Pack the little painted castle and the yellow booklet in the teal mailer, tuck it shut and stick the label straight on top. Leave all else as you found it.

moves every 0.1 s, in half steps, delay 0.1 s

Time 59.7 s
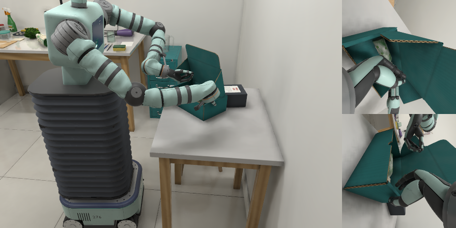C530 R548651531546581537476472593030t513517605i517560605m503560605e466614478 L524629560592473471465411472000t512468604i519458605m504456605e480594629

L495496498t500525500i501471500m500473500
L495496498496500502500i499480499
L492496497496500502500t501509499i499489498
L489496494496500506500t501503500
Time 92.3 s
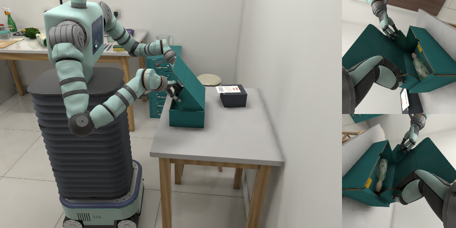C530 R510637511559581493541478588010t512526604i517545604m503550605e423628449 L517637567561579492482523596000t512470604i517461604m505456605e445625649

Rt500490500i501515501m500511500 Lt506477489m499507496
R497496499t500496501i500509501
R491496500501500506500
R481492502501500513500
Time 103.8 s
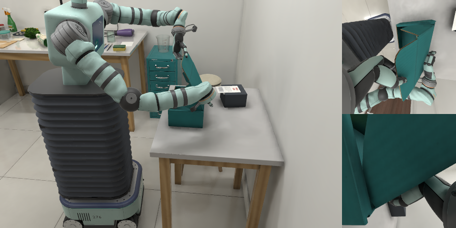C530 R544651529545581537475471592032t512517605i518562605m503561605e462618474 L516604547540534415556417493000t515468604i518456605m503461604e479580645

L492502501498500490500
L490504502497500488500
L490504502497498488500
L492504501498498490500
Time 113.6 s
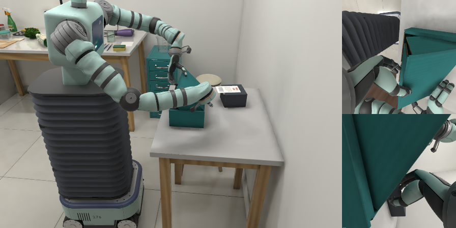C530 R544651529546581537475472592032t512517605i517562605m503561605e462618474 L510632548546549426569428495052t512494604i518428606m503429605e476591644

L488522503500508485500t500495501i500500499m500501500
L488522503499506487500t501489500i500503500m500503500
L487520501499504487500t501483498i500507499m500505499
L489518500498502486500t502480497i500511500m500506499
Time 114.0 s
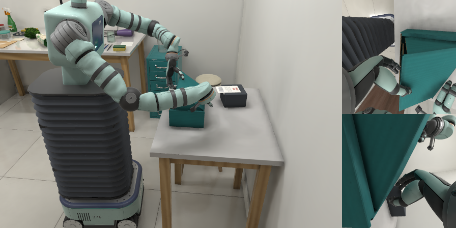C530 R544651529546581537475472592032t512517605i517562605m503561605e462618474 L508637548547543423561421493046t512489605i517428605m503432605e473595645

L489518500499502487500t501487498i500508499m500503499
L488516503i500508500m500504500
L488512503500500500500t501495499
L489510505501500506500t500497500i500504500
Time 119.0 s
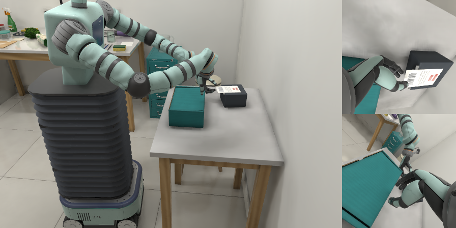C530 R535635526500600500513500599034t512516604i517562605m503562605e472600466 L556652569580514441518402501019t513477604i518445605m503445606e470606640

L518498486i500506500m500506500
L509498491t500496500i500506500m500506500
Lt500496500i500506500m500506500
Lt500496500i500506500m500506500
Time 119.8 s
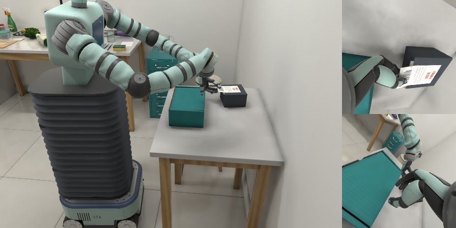C530 R535635526500600500513500599034t512516604i517562605m503562605e472600466 L560653566580514441518402501000t513469605i518458605m503458606e473605634

Lt500495498i500504499m500504498
hold
Lt500494498i499505498m500504498
hold
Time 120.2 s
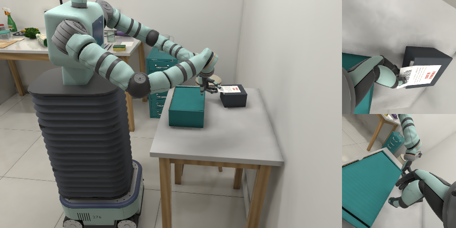C530 R535635526500600500513500599034t512516604i517562605m503562605e472600466 L560653566580514441518402501000t513469604i518459605m503459605e473605634

Lt501493498m501503499
L496496500
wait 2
L496486502501500506500
L496474502501500513500
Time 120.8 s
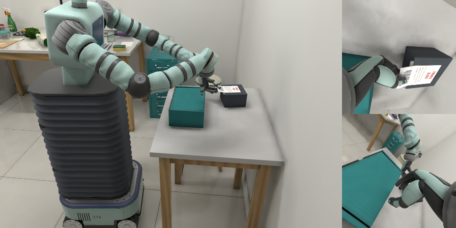C530 R535635526500600500513500599034t512516604i517562605m503562605e472600466 L560653566580515441518402501000t513468604i517459605m504459606e473604634

L496470502500500515500
L493468499500502515500
L483462490500506515500
L470458481499508513500
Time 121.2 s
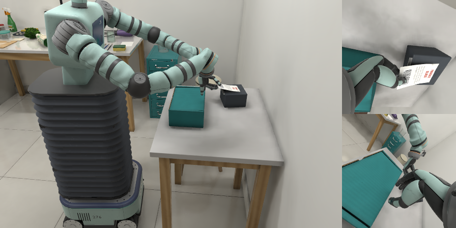C530 R535635526500600500513500599034t512516604i517562605m503562605e472600466 L560648566578523441528404500000t513468604i517459605m504459606e475600635

L447460469501512506500
L425464455502516499500
L414470451502514495500
L410474450502512495500
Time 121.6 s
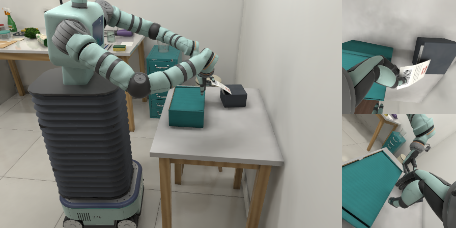C530 R535635526500600500513500599034t512516604i517562605m503562605e472600466 L549640559571527435533406497000t513468604i517459605m504459606e476596639

L409482453499510494500
L407492454497508493500
L404502457496506491500e479542498
L409504462495504489500e473550494
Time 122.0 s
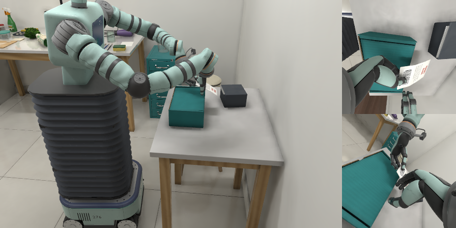C530 R535635526500600500513500599034t512516604i517562605m503562605e472600466 L526637547567523430527404495000t513468604i517459605m504459606e472601641

L424504472496502491500e477542493
L444504481497500493500
L469502490
hold
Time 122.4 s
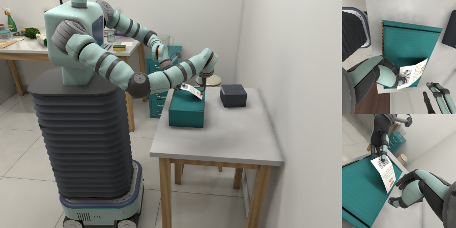C530 R534635526500600500513500599034t512516604i517562605m503562605e472600466 L512638541568517429521402497000t513468604i517459605m504459606e468609640

hold
hold
hold
hold
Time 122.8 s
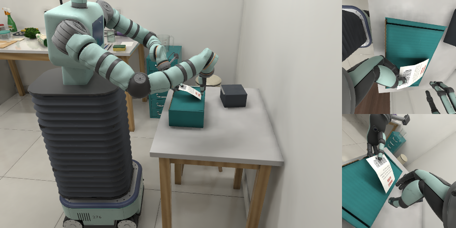C530 R535635526500600500513500599034t512516604i517562605m503562605e472600466 L511638541568517429521402497000t513468604i517459605m504459606e468609640

hold
L499498503
hold
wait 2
L497496499506498499500
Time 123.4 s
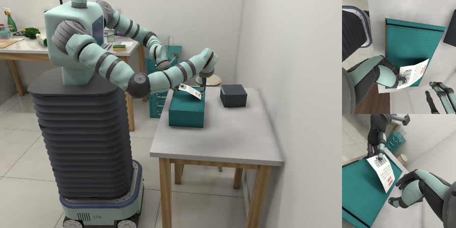C530 R535635526500600500513500599034t512516604i517562605m503562605e472600466 L512638541568517429521402497000t513468604i517459605m504459606e468609640

L499494498513498499500
L497496497513498501500
L496500500509498505500
L496502500506500508500
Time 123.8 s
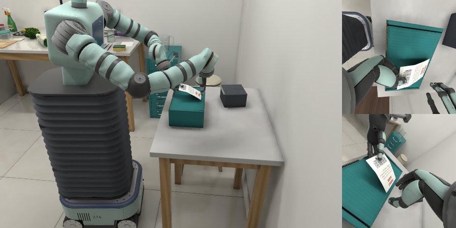C530 R535635526500600500513500599034t512516604i517562605m503562605e472600466 L511638541569523431522403489000t513468604i517459605m504459606e471607637

L496504500502500510500
L496506502500500511500
L496506502502500510500
L496506502502500510500
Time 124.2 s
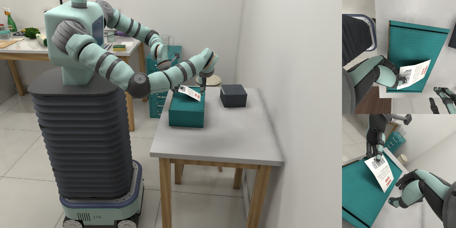C530 R535635526500600500513500599034t512516604i517562605m503562605e472600466 L511641541567530432530405488000t513468604i517459605m504459606e472605636

L496504500501500508500
L496502500501500508500
R497498503 L496502500501500508500
R491508519 L496502502501500506500
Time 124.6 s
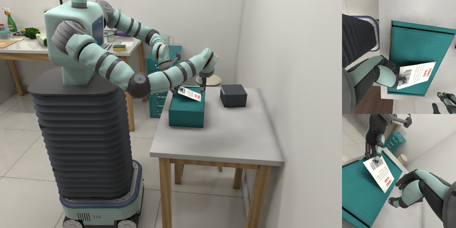C530 R535635526500600500513500599034t512516604i517562605m503562605e472600466 L510642541565535432536408487000t513468604i517459605m504459606e473604636

R484520538 L496502502501500506500
R481526550499500498500 L498502501501500508500
R481528550 L498502501501500508500
R487532534 L496500502501500506500
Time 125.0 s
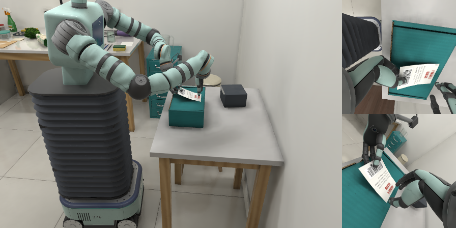C530 R531641535500600500513500599034t512516604i517562605m503562605e471604471 L510643541563539433541410486000t513468604i517459605m504459606e474603635

R492534517 L496500500501500506500
R494532507
R496524502
R498512501
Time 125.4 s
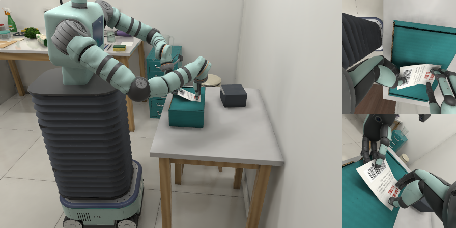C530 R530648538500600500513500599033t512516604i517562605m503562605e470608473 L510644541562541433544411486000t513468604i517459605m504459606e474603635

R497506499m500501501
Rt500501501 L498498501
Ri501501501
Ri501502501m500502501 Lt499495498i500503499m500501499
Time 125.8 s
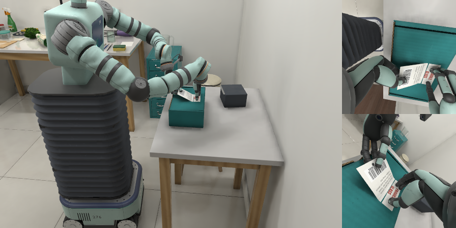C530 R530648538501600500513500599033t512516604i518562605m503562605e470608473 L510644541562541433544411486000t513468604i517459605m504459606e474603635

Rt501501500 Lt500498500i500501500m500501500
Lt500501500i500499500m500499500
Ri500502500m500502501 Lt500501500i500499500m500499500
Lt500502500i500495501m500498500
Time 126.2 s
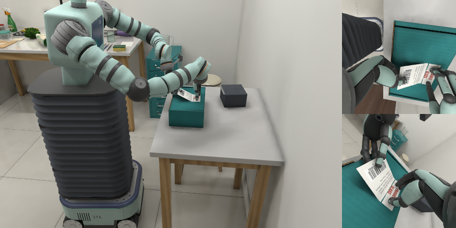C530 R530648538501600500513500599034t512516604i518562606m503562605e470608473 L510644541562541433544411486000t513470605i517459605m504458606e474603635

Rm500503501 Lt500502500i500495501m500497500
Lt500506500i500490500m500493500
Li500485500m500490500
Lt500503500i500486499
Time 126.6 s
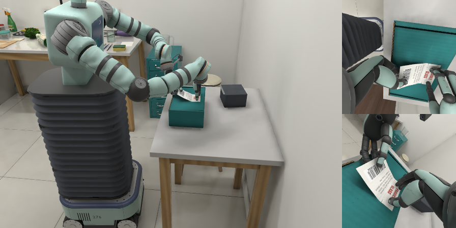C530 R530648538501600500513500599034t513516604i518563605m503562605e470608473 L510644541562541433544411486010t513475605i517451606m504452606e474603635

Li501489497
Rm500503501 Lt500499500i501498499m500497499
Li500503501
L498498501500500504500m499499499
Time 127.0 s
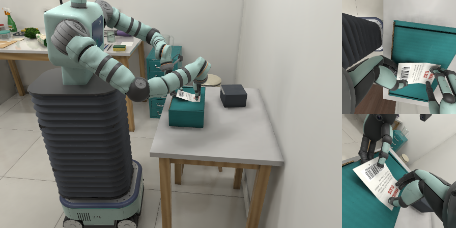C530 R530648538501600500513500599034t513516604i518563605m504562605e470608473 L510644541562541433544411486018t513475605i518443605m504446606e474603635

L498496501503500516500
L496496502503500527500i500502500m499501499
Ri499500499 L492496501504500533500
Rt500500501 L486496502504500533500m500502499
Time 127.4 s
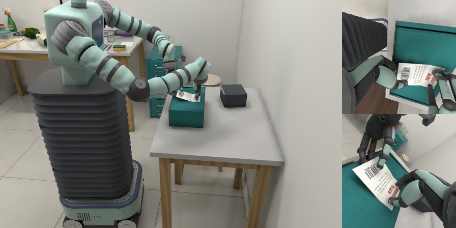C530 R530648538501600500513500599034t513516604i518563605m504562605e470608473 L509644541555550433556419485016t513475605i517446606m503446605e476600634

L480494504503500521500
Ri500500501m500504501 L474496505501500508500m500501501
Rt500499500 L465490509m500500501
L461480520
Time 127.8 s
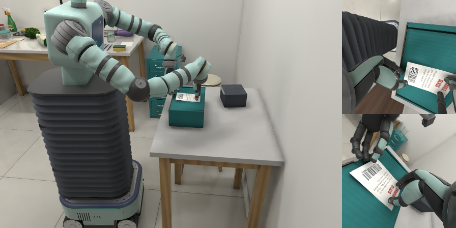C530 R530648538501600500513500599034t513517605i517563605m504563605e470607473 L503643542548558434566427483015t513475605i518447605m503447605e477597634

R497498499 L473470547
R494488501t499499500i501499500 L487462574e481478570
R479482503m500502501 L497456587501502502500e475470577
R461482506m500498500 L501456590
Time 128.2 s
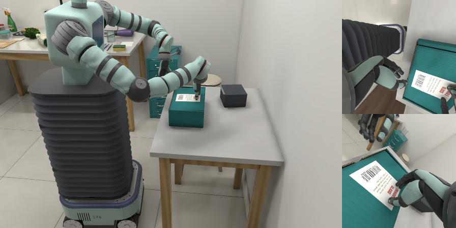C530 R529646538500600500513500599036t513516605i518563606m504566606e470608471 L499636557547559434566427483015t513475605i518447605m503447605e473592648

R454492505 L500456588
R459504505m500497499 L500458583
R475514502 L502466569
R491518500 L503476551
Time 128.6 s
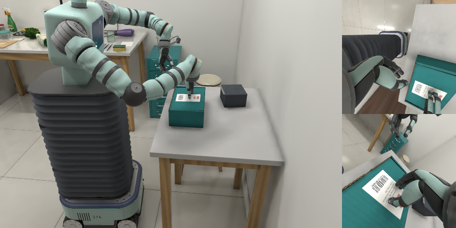C530 R521647539501600500513500599034t512516605i518562606m504563605e467609468 L499628573547559434566427483015t513475605i518447605m503447605e467586661

R497512499 L501486528
hold
R499504498t501501500
Ri499501500
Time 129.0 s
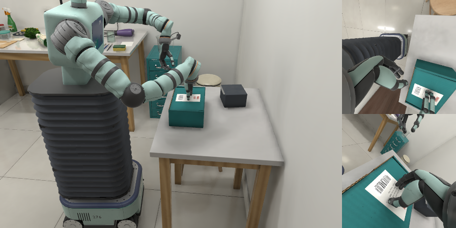C530 R521648539500600500513500599034t512515605i518562606m504563605e466611468 L499626578547559434567427483015t513475605i518447605m503447605e463582666

R499496498
R496486500
R481480502
R464482503
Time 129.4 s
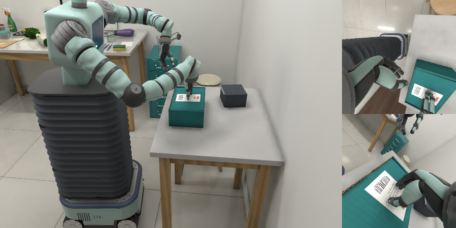C530 R519646539500600500513500599034t513516605i517563606m504563605e466610467 L500626578547559434567427483015t513475605i518447605m503447605e463582666

R456492504i501500500
R457504506e482518493
R473516503
R491520500
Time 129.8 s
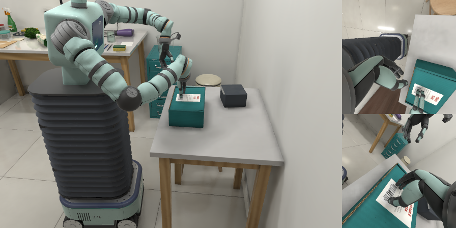C530 R511647540501600500513500599034t513516605i518563606m504563605e462613464 L499626578547559434567427483015t513475605i518447605m503447605e463582666

R500512500
hold
R497504499t499500500
hold
Rt499501500i499500500
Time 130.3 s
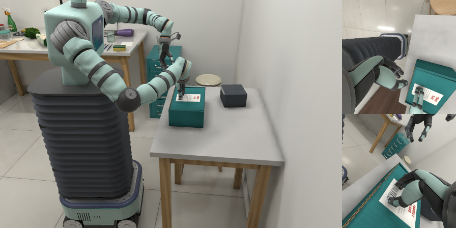C530 R511649541500600500513500599034t513515605i517562605m504562605e461614464 L499626578547559434567427483015t513475605i518447605m503447605e463582666

hold
L499498498
Rm500501501
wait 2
R499478498t500495500i500506500m500507501 Lt500505500i500495500m500495500
R499450494t500488499i501513499m500515500 Lt500510500i500490500m500489500
R498430477t500484500i501516500m500517500 Lt500515500i500485500m500486500
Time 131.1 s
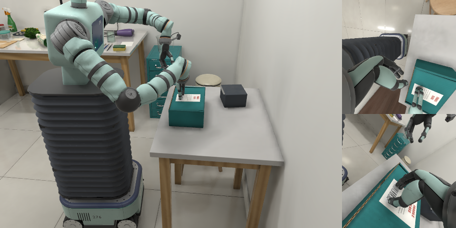C530 R511645540500600500513500599040t512514605i517565605m503566606e463611463 L500626578547559434567427483019t513477605i518444605m503445605e463582666

R494424452t500486500i500513500m500512499 L497496499t500518500i500483500m500483500
R491432430t500492500i500507500 Lt500519500i500482500m500482500
R490444413
R490450404e470466439
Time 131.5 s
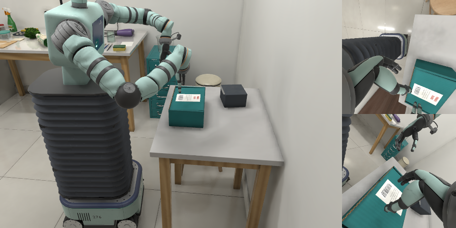C530 R511632531501600500513500599069t512499605i518580605m503580605e462604454 L500626578547559434567427483055t513494605i518426606m503427606e463582666

R491452406e468466444
R493460424e474470457
R493470446
R496484471
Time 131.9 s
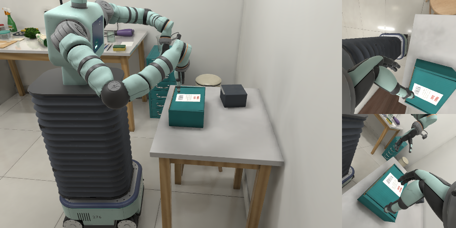C530 R509622510501600500513500599070t512498605i518581605m503581605e455596440 L500626578547559434567427483069t513502605i518420606m503420606e463582666

R498494490
hold
hold
hold
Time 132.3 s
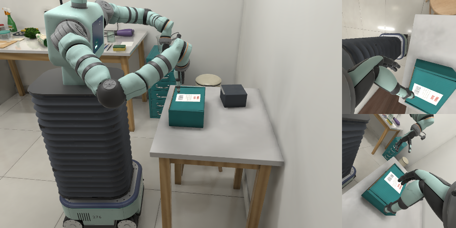C530 R509621508500600500513500599070t512498605i518581605m503581605e454595440 L500626578547559434567427483069t513502605i518420606m503420606e463582666

hold
hold
hold
hold
